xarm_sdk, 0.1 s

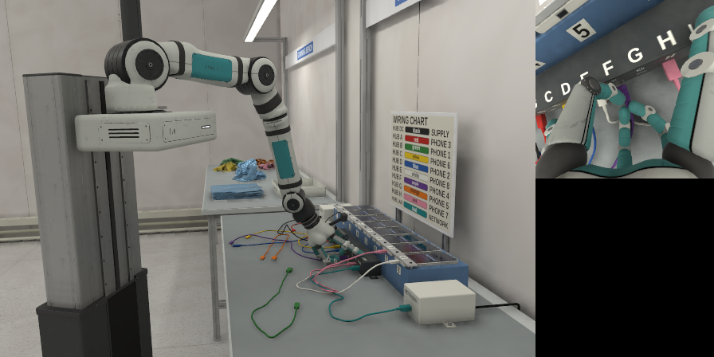R 463 492 867, 54 25 -80, -66 -47 -59, 11, tips 0 -12 133, 113 -37 129, 8 11 133, -8 11 133, -112 -37 129. Base. Camera 636 -948 1366, -27 95 -16, 96 27 -3
arm.set_servo_cartesian([463.0, 492.1, 867.3, -143.9, -5.2, -58.1])
arm.set_gripper_position(57)
arm.move_thumb(0.0, -12.4, 132.7)
arm.move_index(112.6, -36.7, 129.2)
arm.move_middle(8.2, 11.2, 133.3)
arm.move_ring(-8.1, 11.0, 132.9)
arm.move_little(-112.4, -36.6, 129.2)
base.move(0.0, 0.0, 0.0)

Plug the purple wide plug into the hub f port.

arm.set_servo_cartesian([468.7, 494.2, 870.5, -141.3, -4.2, -59.9])
arm.set_gripper_position(0)
arm.move_thumb(0.0, -12.2, 132.2)
arm.move_index(112.6, -36.7, 129.6)
arm.move_middle(1.2, 6.2, 127.3)
arm.move_ring(-1.2, 9.5, 129.9)
arm.move_little(-112.3, -36.6, 129.1)
base.move(0.0, 0.1, 0.0)
